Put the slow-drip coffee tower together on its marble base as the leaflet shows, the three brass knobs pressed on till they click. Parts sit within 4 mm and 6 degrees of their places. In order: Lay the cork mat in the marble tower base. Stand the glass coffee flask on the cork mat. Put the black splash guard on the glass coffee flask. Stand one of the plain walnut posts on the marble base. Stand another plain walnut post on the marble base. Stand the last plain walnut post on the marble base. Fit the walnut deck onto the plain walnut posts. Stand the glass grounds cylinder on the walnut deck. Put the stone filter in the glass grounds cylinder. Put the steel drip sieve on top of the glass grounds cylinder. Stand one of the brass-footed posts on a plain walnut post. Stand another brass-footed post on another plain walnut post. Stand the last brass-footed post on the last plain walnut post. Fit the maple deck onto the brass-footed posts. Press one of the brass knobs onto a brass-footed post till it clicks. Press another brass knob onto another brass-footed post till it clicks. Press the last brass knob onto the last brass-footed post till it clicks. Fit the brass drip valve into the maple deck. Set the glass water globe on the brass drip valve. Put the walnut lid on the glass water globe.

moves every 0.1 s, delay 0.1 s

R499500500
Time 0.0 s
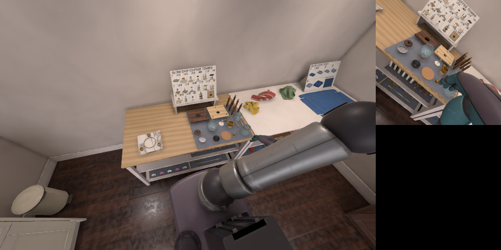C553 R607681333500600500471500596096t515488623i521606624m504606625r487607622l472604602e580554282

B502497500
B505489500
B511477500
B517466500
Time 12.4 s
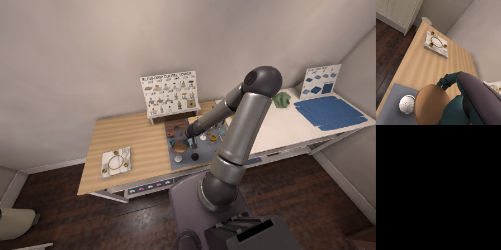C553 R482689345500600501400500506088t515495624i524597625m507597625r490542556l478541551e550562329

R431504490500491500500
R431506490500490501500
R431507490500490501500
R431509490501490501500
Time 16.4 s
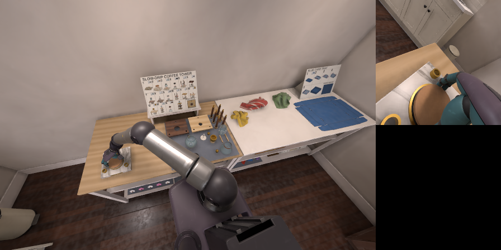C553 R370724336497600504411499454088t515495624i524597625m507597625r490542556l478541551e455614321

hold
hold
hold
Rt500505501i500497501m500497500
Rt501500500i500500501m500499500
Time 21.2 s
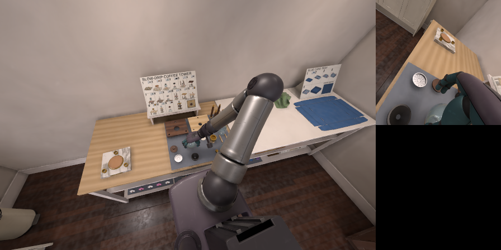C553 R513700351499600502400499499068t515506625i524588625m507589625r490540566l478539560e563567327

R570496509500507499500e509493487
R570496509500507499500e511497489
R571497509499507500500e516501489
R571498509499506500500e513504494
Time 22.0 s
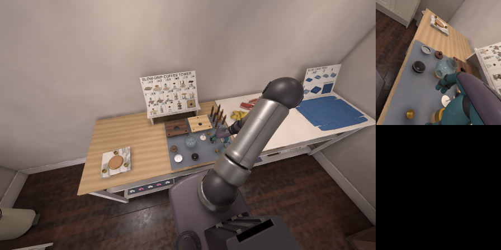C553 R560699356499600501401499514068t515506625i524588625m507589625r490540566l478539560e572569322

R559509506499506499500e519521502
R545512505e513521506
R528514503500503499500e506519510
R513512501e501513509
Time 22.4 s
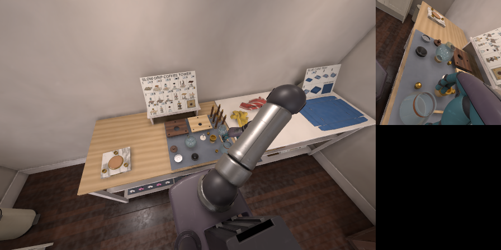C553 R580702358500600500402500521068t515506625i524588625m507589625r490540566l478539560e577576323

hold
hold
R499500499500500500500
hold
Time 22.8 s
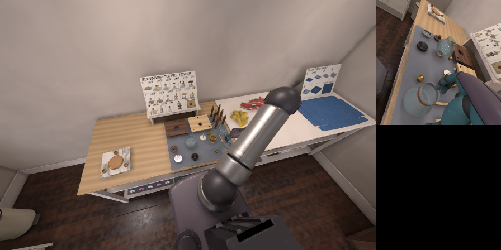C553 R581704358500600500402500522068t515506625i524588625m507589625r490540566l478539560e577577324

hold
R499495499
R499491499500502500500
R498489498500505500500
R497490498500510500500
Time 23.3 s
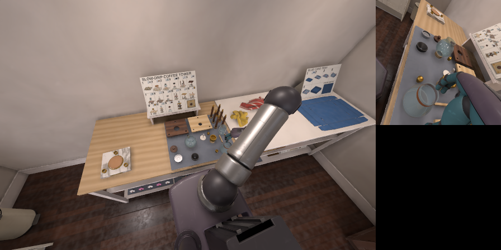C553 R581702358500600500403500525068t515506625i524588625m507589625r490540566l478539560e576576324

R496492498500515500500
R495493497500519500500
R494494497500522500500
R493496497500523500500e503487485
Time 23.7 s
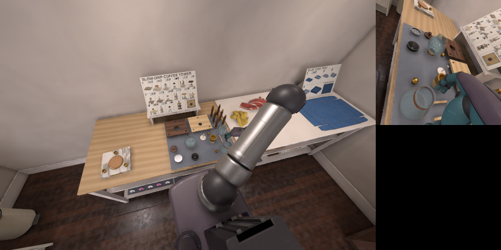C553 R579700358500600500411500545068t515506625i524588625m507589625r490540566l478539560e576571321

R493497497501523500500e504488485
R493498497501523500500e504489485
R494499497501524500500e503490486
R493500497500524500500e504491486
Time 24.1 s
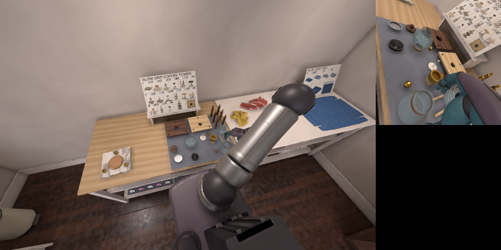C553 R577700357500600500427499568068t515506625i524588625m507589625r490540566l478539560e577568316

R493501497500524500500
R493501497500523500500
R494503497500523500500
R494504496500523500500
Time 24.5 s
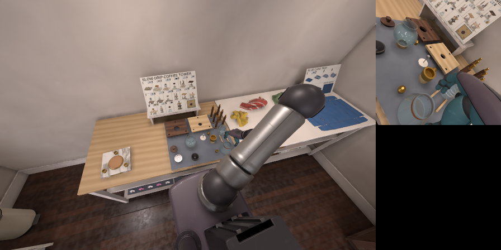C553 R575701357500600500448500585068t515506625i524588625m507589625r490540566l478539560e578566311

R494506496500520500500
R495507497500517500500
R496508498500511500500
R498509498500506499500e511508495
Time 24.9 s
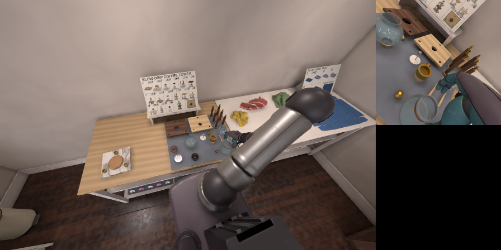C553 R574703356499600500463500593068t515506625i524588625m507589625r490540566l478539560e582567308

R499507499e508507497
R499504499500501500500e505504498
hold
hold
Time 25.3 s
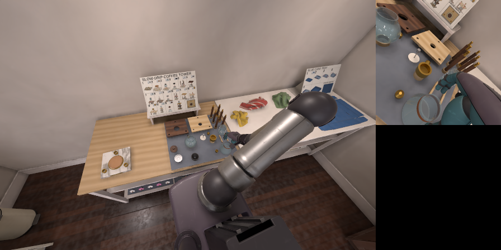C553 R574705356499600500466500594068t515506625i524588625m507589625r490540566l478539560e584568307

hold
R500499499
hold
R500501499t500502500i500498500m500498500
R500504499t500509500i500495500m500495500r500500498l501500498
R500510499t500503500i500498500m500498500r501500500l501500500
R500515499t500511499i500494500m500494499r500500498l501500499
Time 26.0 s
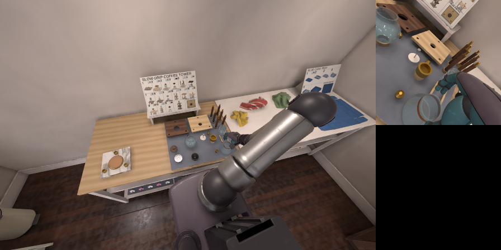C553 R574706356499600500466500594059t515511625i524584625m507585625r490540565l479539559e584570308

R499517499t500497500i500501500m499500500r500500501l500500501
R499515499m500501500
R499511500501500499500
hold
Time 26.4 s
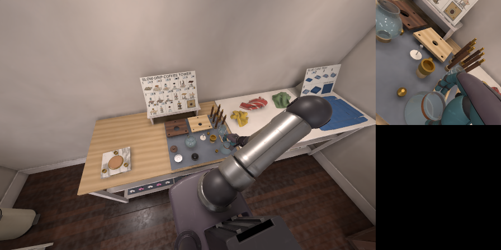C553 R574711356500600500465500594061t515509625i524585625m506585625r490540566l479539559e587574309

hold
hold
Rt500504499i500495500m500495500
hold
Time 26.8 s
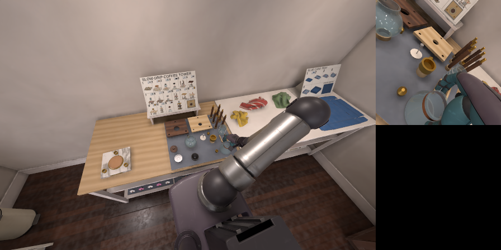C553 R574712356500600501466500594060t515509624i524584625m507584625r490540566l479539560e587575310

Rt500505500i500495500m500495500
Rt500505500i500495500m500496500
Ri500495500m500495500
Ri500498500m500499500
Rt501512499i499495499m500496499r500500498l500500498
Rt501520497i499492499m500492498r500500497
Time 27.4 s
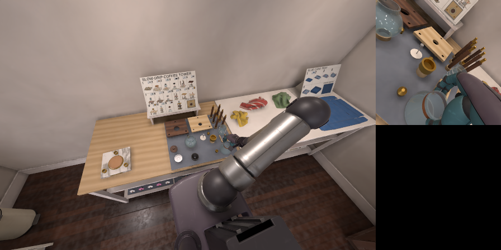C553 R574712356500600500466500594051t515513624i524579625m507579625r490540566l479539559e587575310

Rt501522497i499490499m499491498r500500497l501500497
Rt501522496i499488499m499489498r500500497
Rt501522496r500500497l501501498
Ri499488498r500500497l500500498
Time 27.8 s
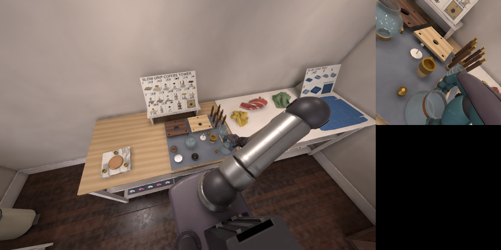C553 R574712356500600500466500594048t515515624i524579626m506579625r490540562l479540556e587575310

Rm500489497r500500497l500500498
hold
Rr500501497l500501498
hold
R499500499
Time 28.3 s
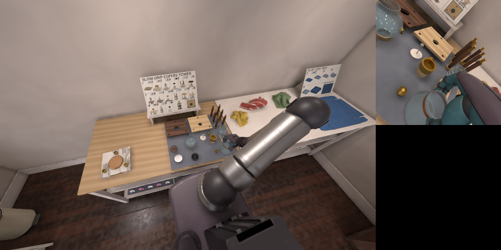C553 R574712356500600500466500594048t515515624i524578625m506578625r490541558l479540553e587575310

Rr499501499l500501498
R498500499
hold
Rr500502499
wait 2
R499493499
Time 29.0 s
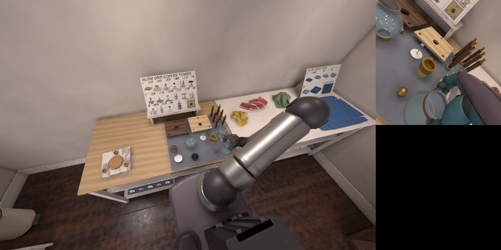C553 R573712356500600500466500594048t515515624i524578625m506578625r490543556l478542551e587575310

R499485499
R497469498500499500500
R492456498500498500500
R480446496500495500500
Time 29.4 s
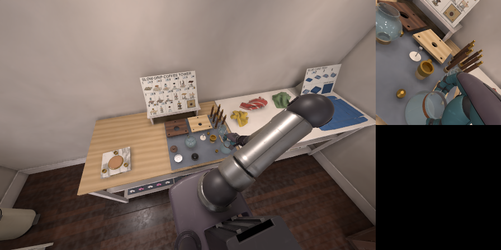C553 R572704356500600500465500594048t515515624i524578625m506578625r490543556l478542551e583568307

R468444495500491500500
R455448493500487500500e455456484
R445456492500485500500e456463485
R438465491500483500500e460471489
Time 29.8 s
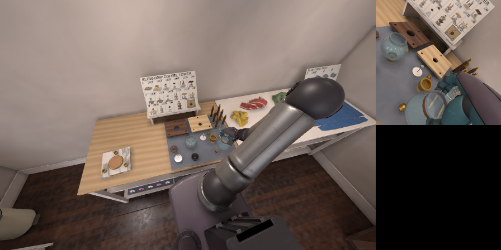C553 R560686355500600501453500588048t515515624i524578625m506578625r490543556l478542551e568552302

R434473490500481501500e463477493
R431479490499480501500e468483497
R429484490500479500500e471487499
R429488489500479500500e475491503
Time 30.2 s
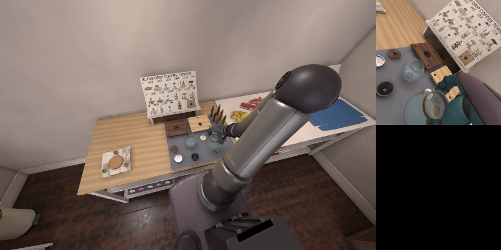C553 R537678352500600501435500576048t515515624i524578625m506578625r490543556l478542551e557545301

R429492489500480500500e478495506
R429495489500480501500
R428497489500480501500
R428499490500479500500
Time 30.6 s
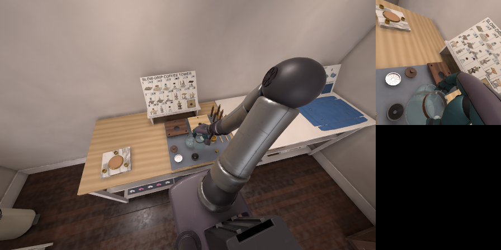C553 R513676350500600501419500558048t515515624i524578625m506578625r490543556l478542551e550544304

R428500490500479500500
R429502490500479500500e483510528
R429503489500479501500e481513530
R429504489500480501500
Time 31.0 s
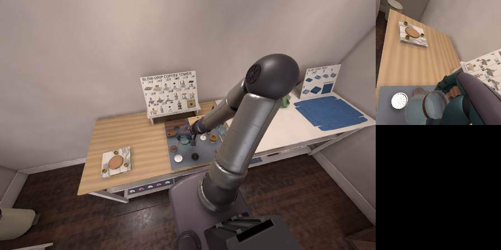C553 R489677347501600500407500537048t515515624i524578625m506578625r490543556l478542551e544547313

R429505490501480501500
R429506489501480500500
R429507489501479500500
R429508489500479500500
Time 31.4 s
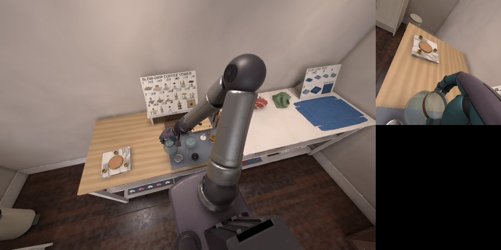C553 R465680345501600501401500514048t515515624i524578625m506578625r490543556l478542551e530551323

R429509489500480501500e440516516
R430509490500480501500e440518512
R430510490500480501500e440520508
R431511490500480500500e438522503
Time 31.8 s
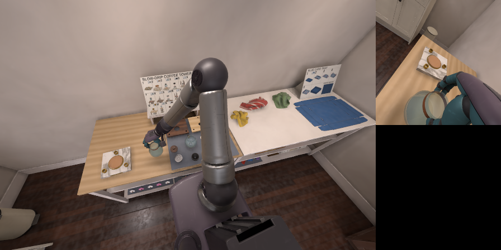C553 R441683343500600500401500490048t515515624i524578625m506578625r490543556l478542551e510557328

R431512489501480500500
R431512489501480500500
R431513489501480501500
R431514490500479501500e443537495
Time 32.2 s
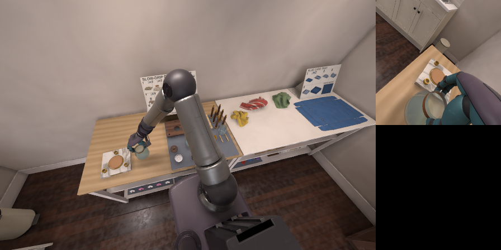C553 R414688340500600501407500464048t515515624i524578625m506578625r490543556l478542551e489565328

R432515490500480500500e446541494
R432515491500480500500
R433516490501480500500
R433517491501480501500e446558481
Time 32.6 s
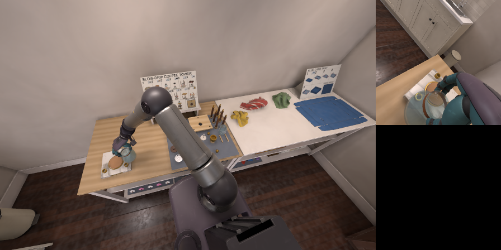C553 R391694338500600500418501443048t515515624i524578625m506578625r490543556l478542551e471580325

R435518491501481501500e449564477
R443516491501484501500e456564477
R455514492501487501500e467561483
R471511495500491501500
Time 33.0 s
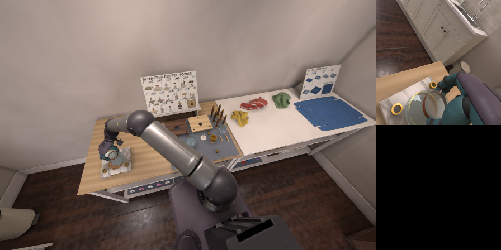C553 R373700336500600501430501429048t515515624i524578625m506578625r490543556l478542551e456601319

R484509497500495501500
R494506499
hold
R501500499
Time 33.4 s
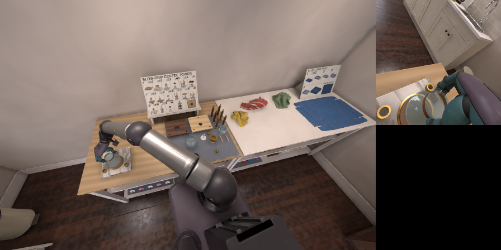C553 R370703336500600501432500427048t515515624i524578625m506578625r490543556l478542551e453609318

hold
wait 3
R503497500
hold
hold
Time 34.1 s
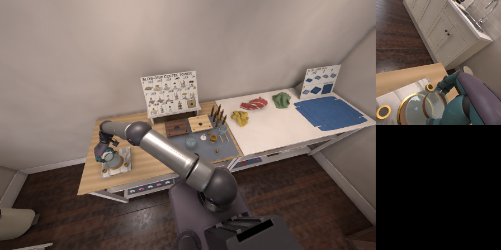C553 R370702336499600501432500427048t515515624i524578625m506578625r490543556l478542551e453609318

hold
hold
R502502499
R502504499500500499500
R502507499
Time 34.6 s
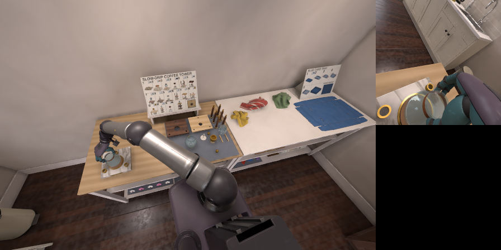C553 R370703336500600501432500427048t515515624i524578625m506578625r490543556l478542551e453609318

R502508499
R501507499
R501505499
hold
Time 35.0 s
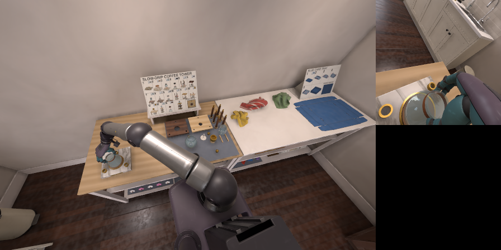C553 R370706336501600501432501427048t515515624i524578625m506578625r490543556l478542551e453612318

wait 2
R502500499t501512498i499494499m500495499
Rt500501500i500500501m500499500
Rt500498500i500502500m500502500
Rt500496500i500504500m500504500
Rt500494500i500507500m500507500r500499502l500499501
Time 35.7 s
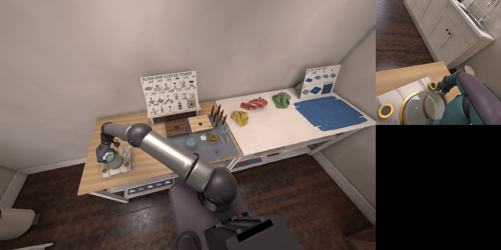C553 R370706336500600501432501427052t515512624i524580626m506580625r490543556l478542551e452612318

Ri500505500m500505500r500496504l501498505
Rt500498500r500499505l500499504
Rr500499503l501498504
Rr500501504l500499504
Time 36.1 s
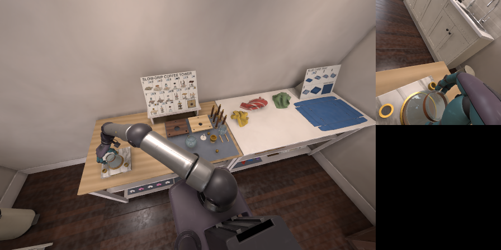C553 R370707336501600501432501427063t515508624i524585625m506585625r490541561l478540555e452612318

Rl501500504
Rr500501503
Rr500500502
R501495500l500500501
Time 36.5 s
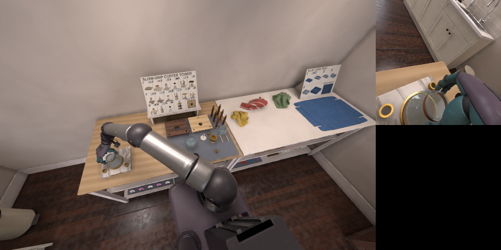C553 R370707336501600501432501427062t515508624i524585625m506585625r490541565l479539559e452612318

R501489500r500499501
R503481500r500499501
R507476499
R517475500500502500500t500496500i500504500m500504500
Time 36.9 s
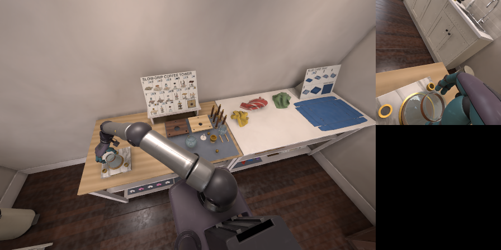C553 R371702336500600501432501427062t515508624i524585625m506585625r490540566l479539560e453608318

R532477502500503500500
R549483503500505500500t500497500e525445510
R562488504500506500500
R569493504500507500500
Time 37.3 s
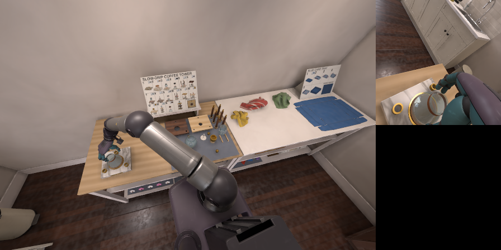C553 R384696337500600501428501430070t515504624i524589625m506589625r490540566l479539560e460590320

R572496504500507500500
R573499504500507500500e538463516
R573502504500507500500e540469517
R573503504500507500500e540475518
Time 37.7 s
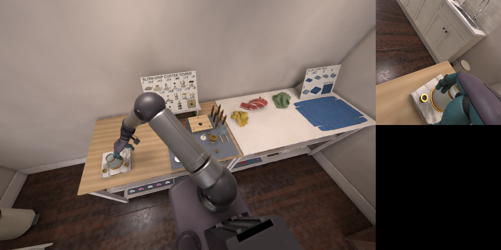C553 R410696338500600501422500437070t515504624i524589625m506589625r490540566l479539560e473576325

R572504504500507499500e540479516
R572505504500507499500
R572506504499507499500
R572507504499507500500
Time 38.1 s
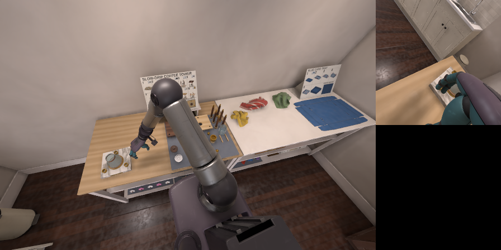C553 R434697338500600501417501444070t515504624i524589625m506589625r490540566l479539560e487569330

R572507505499507500500
R572509505500507500500e543494517
R572509505500507500500e544497517
R572510504500507500500e545499516
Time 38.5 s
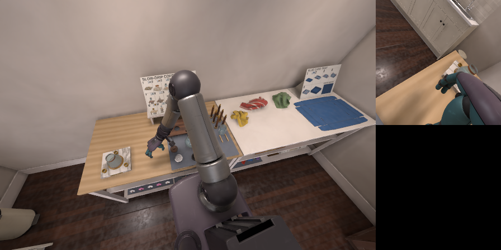C553 R455700339500600501413500450070t515504624i524589625m506589625r490540566l479539560e502566335

R571511504500507500500e544502515
R571513504500507499500e544504513
R571514505500507499500e544507513
R571515504500507500500e544509512
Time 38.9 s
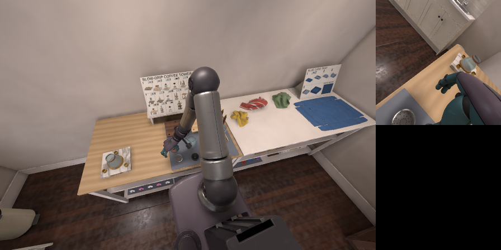C553 R481705340500600501409500459070t515504624i524589625m506589625r490540566l479539560e517567339

R570516504500506500500e543511511
R569519504500506500500e542515511
R566522504499506500500e541519511
R558525504499506500500e537522511
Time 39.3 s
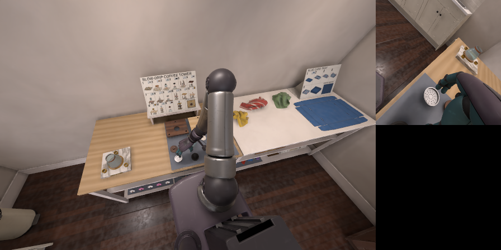C553 R501710341500600501406500465070t515504624i524589625m506589625r490540566l479539560e532572342

R545526503500505500500e530525511
R529526501e521524511
R515523500e513522510
R506518499e507517508
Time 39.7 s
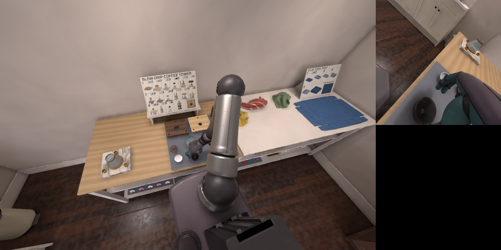C553 R513719342499600500405499469070t515504624i524589625m506589625r490540566l479539560e541580346

R502510499500500499500e503510505
R500504499
hold
hold
